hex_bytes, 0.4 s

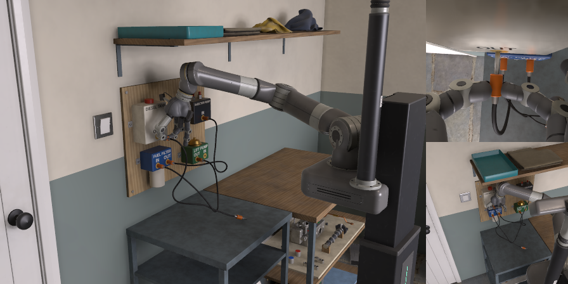R -187 435 1669, -40 91 7, 55 18 82, 9, tips 0 -18 157, 30 94 177, 0 14 161, -30 94 177. Camera 1600, 0 26 97, 100 1 0

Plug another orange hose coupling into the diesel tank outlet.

84280C81B800800800FFF800800800800800800800800800800800800
